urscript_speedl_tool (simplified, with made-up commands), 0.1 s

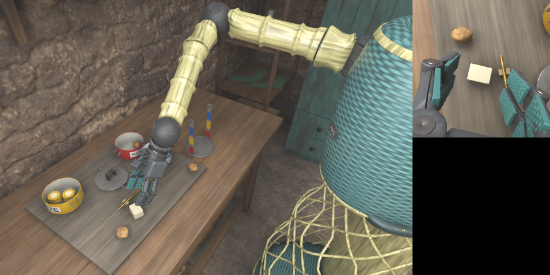R -188 712 581, -40 88 -27, -56 0 83, 67. Base. Camera 824, 3 63 77, 100 -4 0

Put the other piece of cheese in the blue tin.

speedl(in_tool([-0.058, 0.011, 0.111, 0.11, -0.01, -0.08]), a=5)
rq_move(102)
set_base([0.000, 0.000, 0.00])
